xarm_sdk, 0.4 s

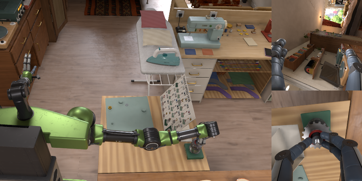R 253 -910 893, -1 0 -100, -100 -8 1, 18, tips 0 -19 146, 12 16 147, -12 17 147. L 642 220 1121, 95 0 32, 32 0 -95, 126, tips 0 75 145, 12 -74 147, -12 -74 147. Base. Camera -622 -440 2203, 70 -3 -71, 3 -100 7
right.set_servo_cartesian([253.0, -910.2, 892.8, 179.5, 0.0, -85.3])
right.set_gripper_position(123)
right.move_thumb(0.0, -18.6, 145.8)
right.move_index(11.5, 16.3, 146.8)
right.move_middle(-11.5, 17.2, 147.2)
left.set_servo_cartesian([642.2, 219.7, 1120.8, -71.3, 0.0, -90.1])
left.set_gripper_position(850)
left.move_thumb(0.0, 75.2, 145.4)
left.move_index(11.5, -74.1, 146.5)
left.move_middle(-11.5, -74.1, 146.5)
base.move(0.0, 0.0, 0.0)

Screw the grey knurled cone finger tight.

right.set_servo_cartesian([253.4, -910.0, 893.8, 180.0, -0.1, -93.0])
right.set_gripper_position(10)
right.move_thumb(0.0, -11.8, 143.2)
right.move_index(11.5, 11.5, 144.8)
right.move_middle(-11.5, 10.8, 144.7)
left.set_servo_cartesian([642.3, 219.8, 1120.7, -71.3, -0.1, -90.1])
base.move(-0.1, 0.0, 0.0)
